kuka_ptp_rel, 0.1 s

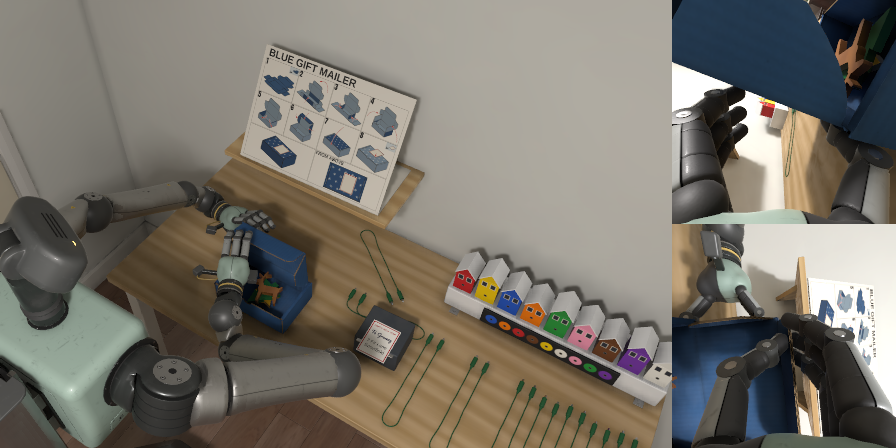R joints 65 37 -118 124 68 -38 37, 557 -4 989, 88 48 1, 1 -3 100, 0, tips 0 -4 143, 23 7 147, 0 11 147, -23 9 148. L joints 65 18 -90 36 -20 79 59, 645 -2 885, -16 -99 0, -23 4 -97, 79, tips 0 49 145, 23 -47 147, 0 -48 147, -23 -48 146. Torso joints 685. Base. Camera -225 -721 2243, 57 32 -75, 52 -85 3

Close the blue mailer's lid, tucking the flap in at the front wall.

R: PTP_REL {A1 -0.60, A2 0.07, A3 -0.19, A4 -0.03, A5 0.50, A6 0.59, A7 -0.47}
R: SET_thumb({thumb_x 0.0, thumb_y -4.4, thumb_z 2.8})
R: SET_index({index_x 0.0, index_y 4.4, index_z 1.9})
R: SET_middle({middle_x 0.0, middle_y 4.2, middle_z 1.9})
R: SET_ring({ring_x 0.0, ring_y 5.7, ring_z 2.8})
L: PTP_REL {A1 0.30, A2 -0.03, A3 -0.72, A4 0.21, A5 0.69, A6 0.07, A7 -0.94}
L: GRIP(79.2)
